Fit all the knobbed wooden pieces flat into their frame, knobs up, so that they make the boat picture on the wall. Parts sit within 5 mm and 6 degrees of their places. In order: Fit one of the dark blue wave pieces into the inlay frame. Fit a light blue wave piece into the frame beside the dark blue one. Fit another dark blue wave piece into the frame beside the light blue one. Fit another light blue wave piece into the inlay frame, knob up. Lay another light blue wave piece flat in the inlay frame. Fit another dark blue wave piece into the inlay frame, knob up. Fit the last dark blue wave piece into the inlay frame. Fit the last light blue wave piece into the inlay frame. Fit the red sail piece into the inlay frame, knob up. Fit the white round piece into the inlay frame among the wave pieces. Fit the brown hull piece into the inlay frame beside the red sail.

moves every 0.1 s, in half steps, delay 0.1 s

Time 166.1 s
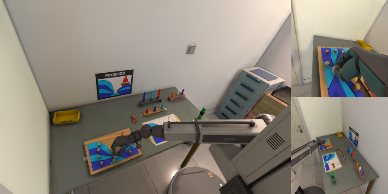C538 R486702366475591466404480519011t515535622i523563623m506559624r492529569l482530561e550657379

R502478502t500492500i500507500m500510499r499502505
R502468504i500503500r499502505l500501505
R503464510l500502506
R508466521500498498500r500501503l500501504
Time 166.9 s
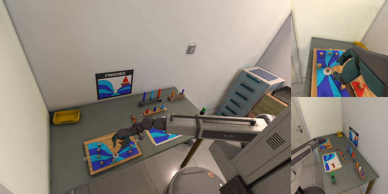C538 R488694375478592467403482517029t515526622i523570623m506570623r491531577l482532569e552649387

R531498601505494492500l501500501
R531498601505492492500
R531498601505492492500
R531500603505494492500
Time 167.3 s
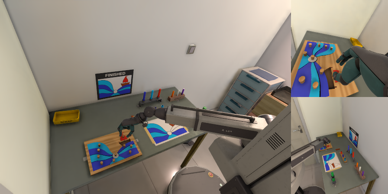C538 R495693396484594469402487511030t515525622i523570623m506570623r491531578l482532571e555647404

R531500603505494492500
R531498603505492492500
R531498601507492493500
R529498601507494493500
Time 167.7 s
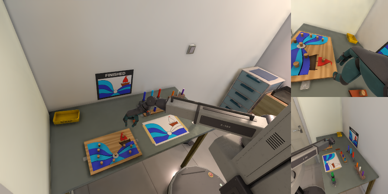C538 R501693417490595471401492506030t515525622i523570623m506570623r491531579l482532571e557645423

R529500601505494490500
R528502595505494492500
R524506574505494494500
R516510550
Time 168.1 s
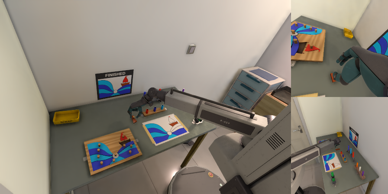C538 R508694438497597475400497501030t515525622i523570623m506570623r491531579l482532571e559643441

R508512527502498498500
R503510510
hold
hold
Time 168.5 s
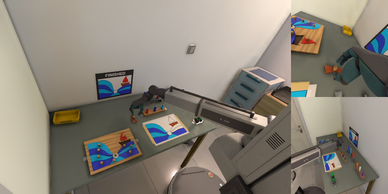C538 R510696445499597476400499499030t515525622i523570623m506570623r491531579l482532571e559645447

R502500500
hold
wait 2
R496508502t500503500i501496500m500497500
R490518499500502498500t500504500i500495500m500496500
